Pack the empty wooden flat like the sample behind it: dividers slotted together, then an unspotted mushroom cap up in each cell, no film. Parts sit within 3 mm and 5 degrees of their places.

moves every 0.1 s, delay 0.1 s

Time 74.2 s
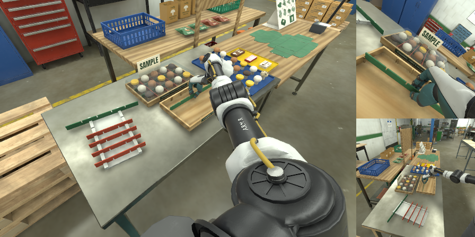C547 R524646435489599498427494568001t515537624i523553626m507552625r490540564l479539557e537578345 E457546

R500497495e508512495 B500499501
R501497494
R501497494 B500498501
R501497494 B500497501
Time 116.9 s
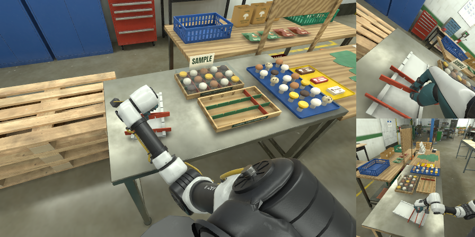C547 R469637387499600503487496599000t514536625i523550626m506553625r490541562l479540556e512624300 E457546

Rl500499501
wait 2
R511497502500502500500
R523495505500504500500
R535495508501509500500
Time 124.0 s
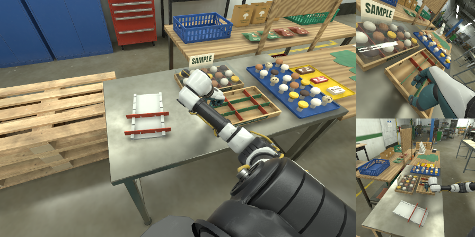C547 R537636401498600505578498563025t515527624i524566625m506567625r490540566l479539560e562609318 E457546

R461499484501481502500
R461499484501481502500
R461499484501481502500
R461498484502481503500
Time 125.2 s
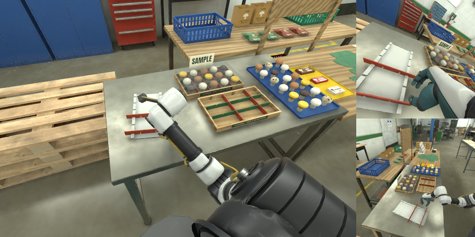C547 R489635382485599503507498600025t515527624i524566625m506567625r490540566l479539560e539627301 E457546

R458503483501487502500
R467507487501492501500
R479510491
R490507495
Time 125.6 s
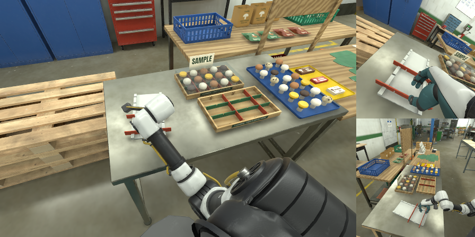C547 R473637376482598502488496599025t515527624i524566625m506567625r490540566l479539560e525629293 E457546

hold
R500499499
hold
hold
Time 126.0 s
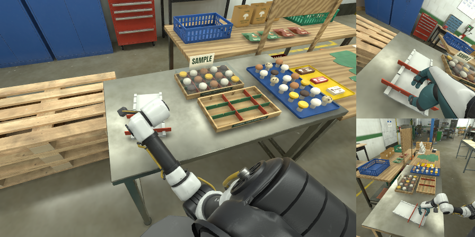C547 R470639375482598502488496599025t515527624i524566625m506567625r490540566l479539560e522630291 E457546

R500508497499500500500t500505500i500496500m500495500
R500516496
R500517497t500505500i500496500m500495500
R500511499t500504500i500495500m500495500
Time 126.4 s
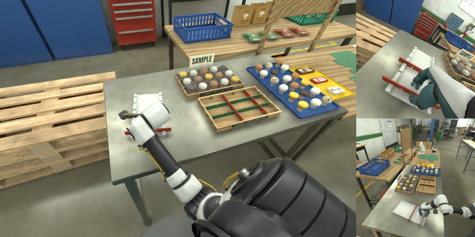C547 R470644374482598500488497599017t515531624i524563625m506562625r490540566l479539560e523630290 E457546

Rt500504500m500495500
Rt500504500i500495500m500495500
Rt500504500i500495500m500495500
R499499498t500504500i500495500m500495500
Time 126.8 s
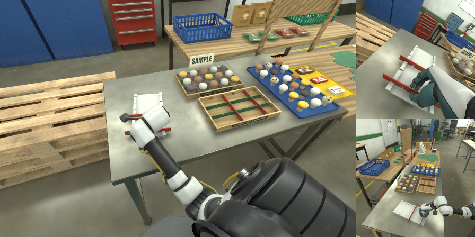C547 R470646374482598501488497599007t515535624i524558625m506557625r490540566l479539560e524631288 E457546

Rt500504500i500495500m500495500
Rt500505500i500495500m500496500
R500498499t500502499i500499499m500499499
Rt500506498i499498499m499497498r500501498l500500498
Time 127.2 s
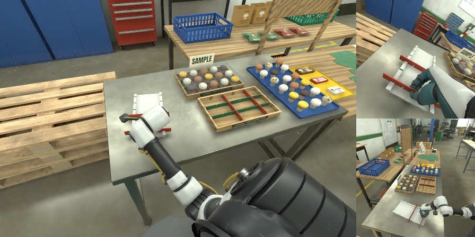C547 R470646374482598501488497599000t515538625i524553626m507553626r490540566l479539560e524631288 E457546

Rt500505498i499499499r500500497
R500494499t500506499i499497500m500496499l500500497
R500489499t501505499r500500497
R500483500t501504499l500501498
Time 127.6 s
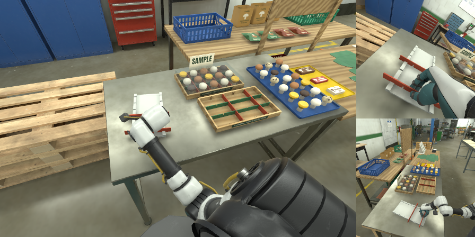C547 R470645374482598501488497599000t515538625i524553626m506553626r491540563l479539557e524631288 E457546

R500480500i500498499
R500480499501500500500m499497499r499501500
R500484499t500504499i500499499l500500501
R499490499m500498499r500500501
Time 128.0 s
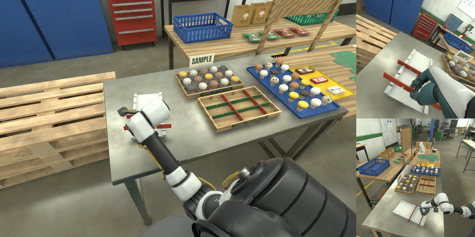C547 R471639374482598501488497599000t515538625i524553626m506552626r490541561l479540556e522630291 E457546

hold
Rr500500501
hold
hold
R511497503500502500500
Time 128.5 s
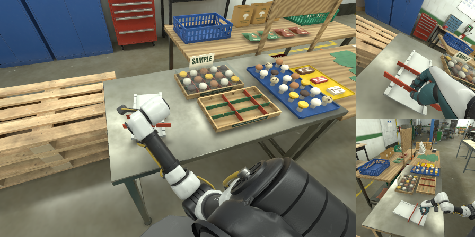C547 R470637374482598501488497599000t515538625i524554626m507552626r490541563l478540557e521630292 E457546

R523496508500505500500
R534496512500510500500
R539497514500515500500
R541498514500519499500
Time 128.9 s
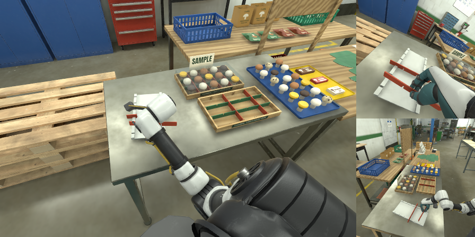C547 R478636378482598502495497600000t515538625i524554626m507552626r490541563l478540557e530629296 E457546

R539498514500520499500
R539498514500520499500
R539498514500520499500
R540499514500520499500
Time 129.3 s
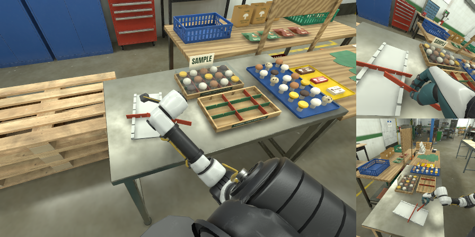C547 R495636384484598507522497597000t515538625i524554626m507552626r490541563l478540557e543626301 E457546

R539498514500519499500
R540498515500520499500
R539498515500520499500
R538498515500520499500
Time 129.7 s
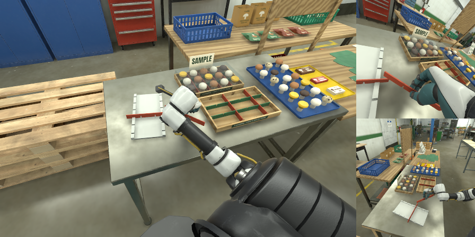C547 R512636391487599511548497587000t515538625i524554626m507552626r490541563l478540557e555620307 E457546

R539498514500520499500
R539498514500520499500
R539499514500520499500
R538499515500520499500
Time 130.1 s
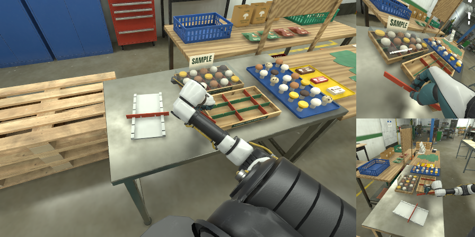C547 R528636397492599513571496570000t515538625i524554626m507552626r490541563l478540557e563613313 E457546

R539498515500520499500
R540499515500519499500
R539501515500517499500
R533503512500512499500
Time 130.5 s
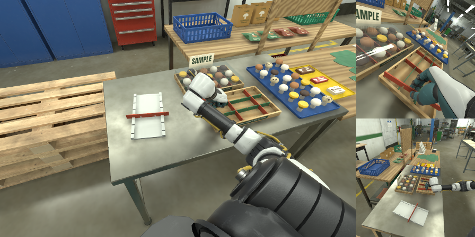C547 R544637404496599515588496548000t515538625i524554626m507552626r490541563l478540557e567606318 E457546

R524504508
R513503504501502499500
hold
hold
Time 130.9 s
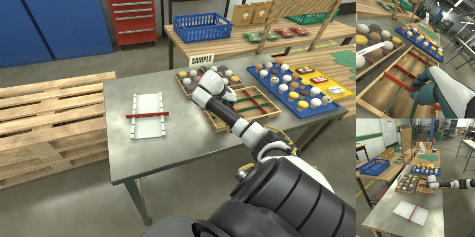C547 R555639408499599515593495537000t515538625i524554626m507552626r490541563l478540557e570602319 E457546

hold
hold
hold
hold
R499500500
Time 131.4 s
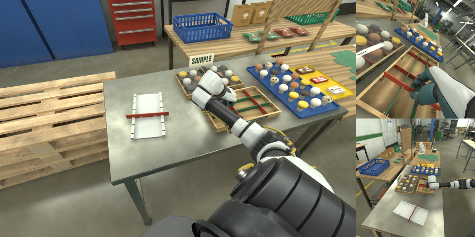C547 R555639409499599516593495537000t515538625i524554626m507552626r490541563l478540557e569603319 E457546

R498501501499499500500
R499504501
R500506500
R500507499
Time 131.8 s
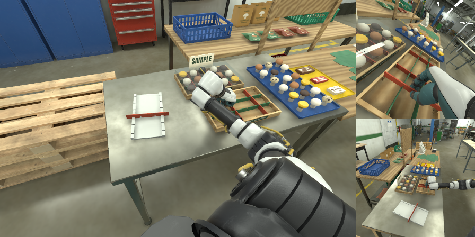C547 R555641409499599515592495538000t515538625i524554626m507552626r490541563l478540557e568604319 E457546

R500506499
R499504499
hold
hold
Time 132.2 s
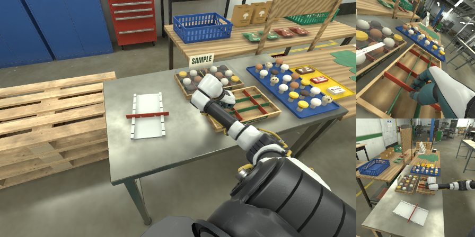C547 R555643409499599515592495538000t515538625i524554626m507552626r490541563l478540557e567605319 E457546

hold
hold
R500504499
R500510499
R499509499
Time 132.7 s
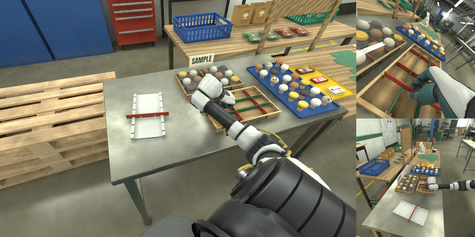C547 R555644409499599515592495538000t515538625i524554626m507552626r490541563l478540557e566606319 E457546

R499503499
hold
hold
hold
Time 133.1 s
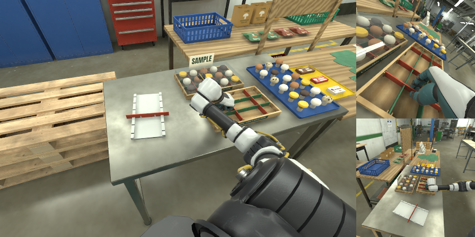C547 R555647409499599515592495538001t515538625i524554626m507553626r490541563l478540557e565607318 E457546

Rt500502499i500499500m500499499
R500499499t500501500i500499500m500499500
R500498499t500498500i500502500m500502500
R500495499t500496500i500505500m500504500
R499486499t500490499i500512500m500513499r500500501l500500501
R496476499t500490500i500512500m500513500r500500502
R482472497500496500500t500493500i500508500m499510500l500500502
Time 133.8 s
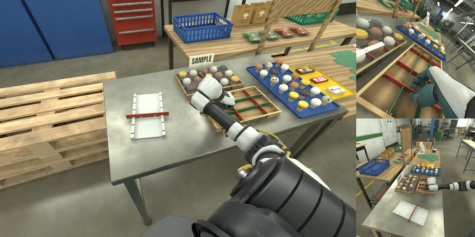C547 R555644409499599515592495538014t515532625i524561626m507560625r490541563l478540557e566606318 E457546

R467475495500491499500m499504500r500500502
R458484494499486499500
R458493495499483498500l501499501
R459498495499481498500m500499500
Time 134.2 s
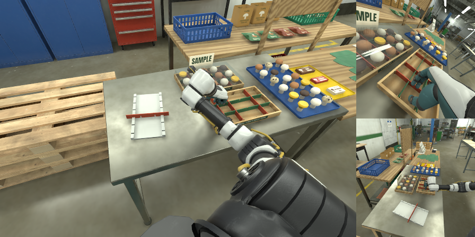C547 R542636408498599514586495551025t515527625i524566626m506567625r490541565l478540559e562608319 E457546

R459499495499480498500
R459498495498480498500
R460498495499480499500
R460499495499481499500
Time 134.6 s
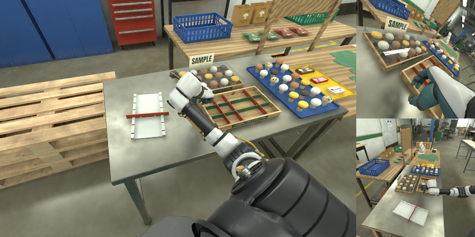C547 R525636406498599511568493573024t515527625i524566626m506566626r490541566l479539560e551614317 E457546

R459499495499481498500r500500501
R459498495499481498500
R460498495499481498500
R460498495499480499500
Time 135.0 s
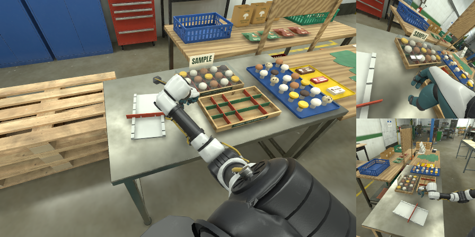C547 R509636404498600509546493589024t515527625i524566626m506566626r490541566l479539560e541618314 E457546

R460498495499480499500
R460499495499481499500
R459498495499481498500
R460498494499481498500
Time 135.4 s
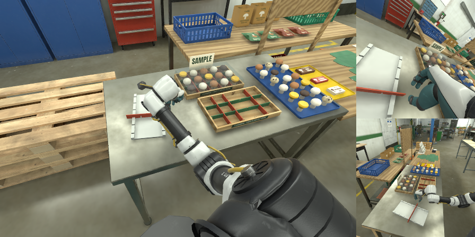C547 R492636402498600506519494598024t515527625i524566626m506566626r490541566l479539560e530620312 E457546

R459498494499481499500
R458500494499482499500
R458503494499485499500
R466507495499491499500
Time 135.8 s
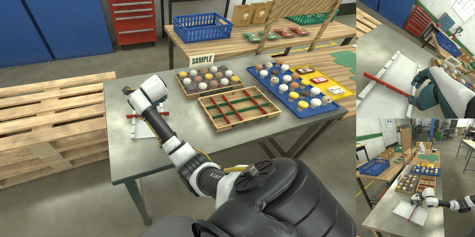C547 R475636400499600504493496600024t515527625i524566626m506566626r490541566l479539560e518620311 E457546

R476509496500496500500
R489507497
hold
hold
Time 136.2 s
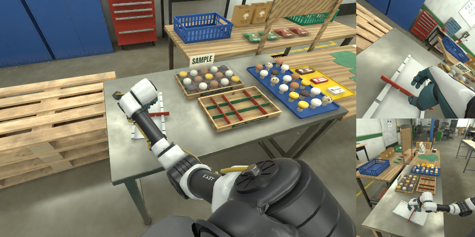C547 R467640399500600504487496599024t515527625i524566626m506566626r490541566l479539560e510619309 E457546

R500498499
hold
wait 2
R501506499t500506500i499494500m500495500
R501514498
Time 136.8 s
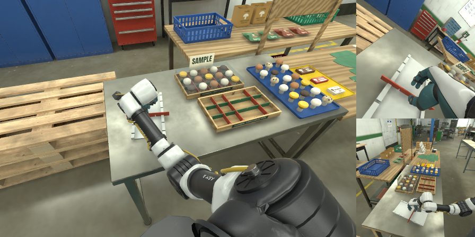C547 R467640399499600504487496599024t515527625i524566626m506566626r490541566l479539560e510619309 E457546

R501516498t500506500i500493500m500494500
R500510498t500506500i500494500m500494500
R500505499t500505500i500494500m500494500
Rt500506500i500493500m500494500
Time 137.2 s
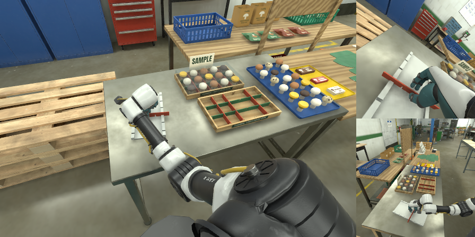C547 R467646399499600504487496599011t515534625i524559626m506560626r490541566l479539560e511620307 E457546

Rt500506500i500493500m500494500
Rt500506499m500495499
Rt500503499i499497499m500499499
Rt500507497i499496498m500498498r500500497l500501498
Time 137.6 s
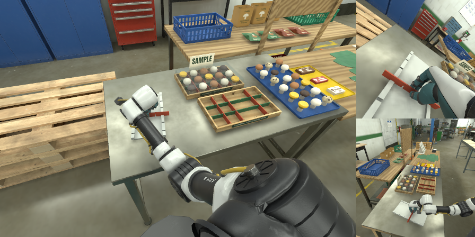C547 R467646399499600504487496599000t515538625i524553627m506553626r490541566l479539560e511620307 E457546

Ri499497498l500500497
Rt501509498i499495499m500496499r500500497
R500497498t501508498r500500497l500500498
R500493498t500507498m500497499r500500497l501501498
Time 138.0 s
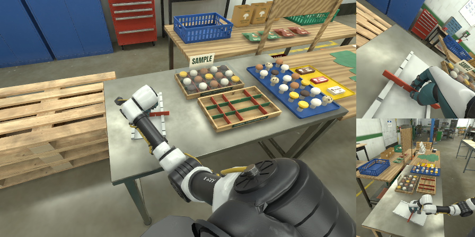C547 R467646399499600504487496599000t515539625i524553626m506553625r490540563l479539557e511620307 E457546

R500489498t500506498r500501498
R500483499i499497499
R500480499499499500500t501506498m500499499
R500480499i500498499r500500501l500500501
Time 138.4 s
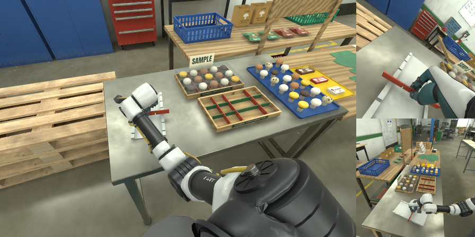C547 R467643399499600504487496599000t515538625i524551626m507553625r490541561l479540555e511620308 E457546

R500484498i500499499
R500490498
Ri500501500r500500501
hold
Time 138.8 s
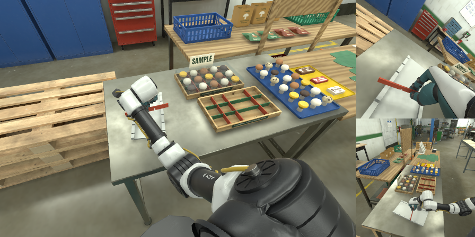C547 R467637399499600503486497599000t515537625i523549625m507553625r490541562l479540556e510619310 E457546

Rl500499501
R500498499
hold
Rm499497499
hold
R502498499
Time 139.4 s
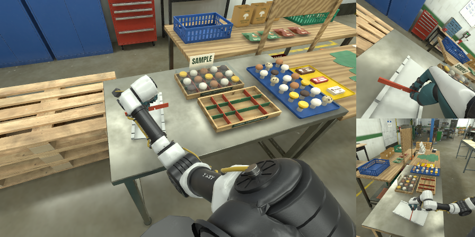C547 R467637399499600503486497599000t515537625i523550625m506553625r490541563l479539557e510618310 E457546

R512497501500502500500
R524496503500504500500
R538496505500509500500
R547496506501514500500
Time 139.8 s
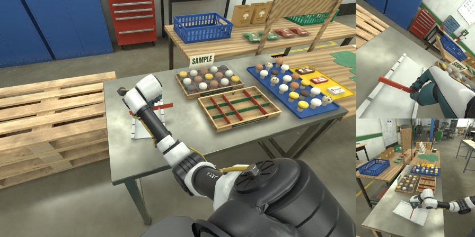C547 R474636400499600503490497599000t515537625i523549625m506553625r490541563l479539557e514619311 E457546

R550497507501518500500
R548498507500519500500
R547498506500520500500
R547498506500520500500
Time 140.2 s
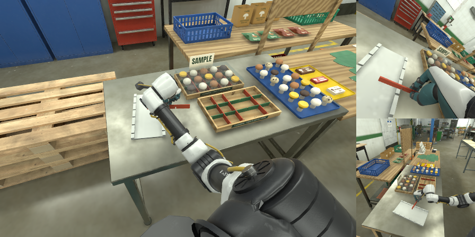C547 R493636404500600503515497599000t515537625i523549625m506553625r490541563l479539557e528619314 E457546

R548498506500520499500
R546497507500520499500
R547498507500520500500
R547498507500520500500
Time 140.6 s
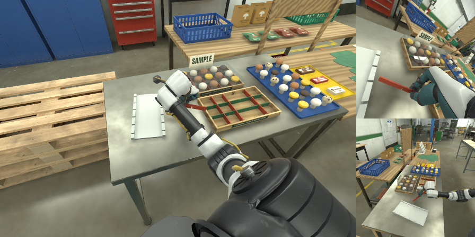C547 R513636407501600503543497590000t515537625i523549625m506553625r490541563l479539557e540616317 E457546

R547498506500520500500
R547497506501520499500
R547497507501520499500
R547498507500520500500
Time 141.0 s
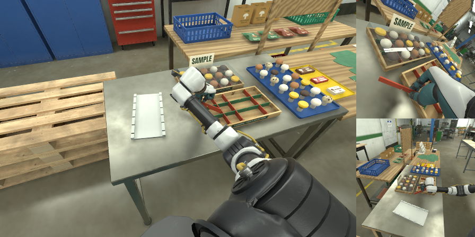C547 R533636410502600504567496574000t515537625i523549625m506553625r490541563l479539557e551611320 E457546

R546498506500520500500
R547498506500520500500
R547498507500520500500
R547497507500520500500
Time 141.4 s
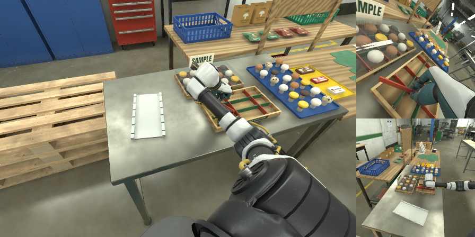C547 R552636414502600503585497552000t515537625i523549625m506553625r490541563l479539557e559604324 E457546

R547498507500520499500
R547498506501520499500
R548499507501518500500
R548500506500516500500
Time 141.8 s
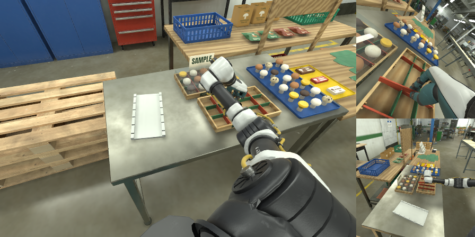C547 R572636417503600502597497526000t515537625i523549625m506553625r490541563l479539557e560598328 E457546

R539503505500510499500
R527505502500505499500
R514503500
hold
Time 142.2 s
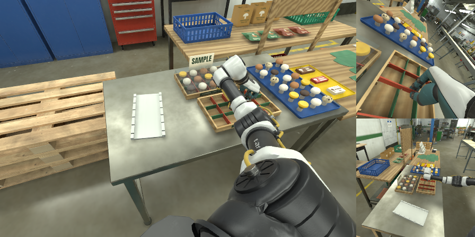C547 R587638420503600501599497513000t515537625i523549625m506553625r490541563l479539557e558593333 E457546

hold
hold
hold
hold
hold
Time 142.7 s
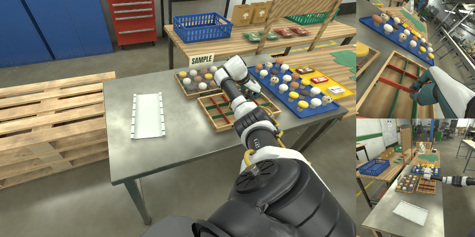C547 R587638420503600502599496513000t515537625i523549625m506553625r490541563l479539557e558593333 E457546

R500500499500498499500
R500502500499497499500
R500504500
R500505499
R500507498
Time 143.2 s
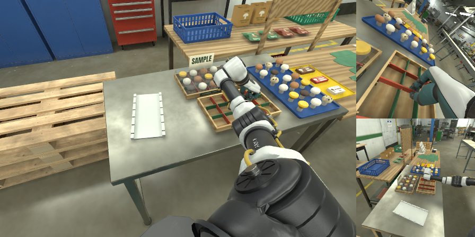C547 R587640421504600501599496516000t515537625i523549625m506553625r490541563l479539557e556593334 E457546

R500507498
hold
R499499497
hold
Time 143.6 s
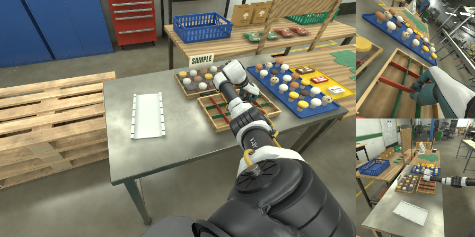C547 R587643421504600500599496516000t515537625i523549625m506553625r490541563l479539557e554593334 E457546

hold
hold
hold
hold
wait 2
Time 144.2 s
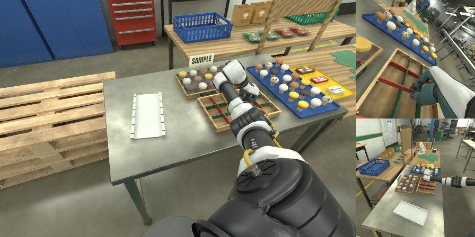C547 R587643420504600501599496516000t515537625i523549625m506553625r490541563l479539557e555593334 E457546

R499505497
R499511497
R499509497
hold
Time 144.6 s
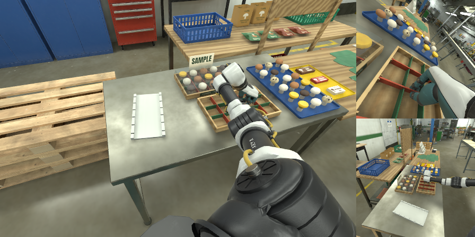C547 R587646420504600500599496516000t515537625i523550625m506553625r490541563l479539557e554594334 E457546

hold
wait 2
R500499498t501503499m500499499
Rt500501500m500499500
R499498497t500498500i500502501m500502500
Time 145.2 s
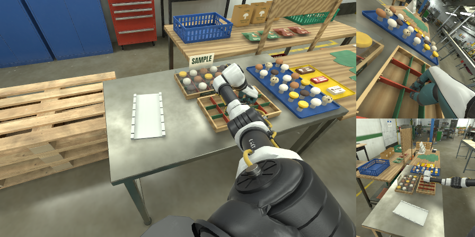C547 R587647420504600501599496516000t515537625i523550625m506553625r490541563l479539557e553594334 E457546

R499495497t500496500i501505501m500505500
R500488497t501491499i500514500m500511499r500500501l500500501
R500479498t501489499i500520499m500512500r500500502l500500502
R500471497t500494499i499511498
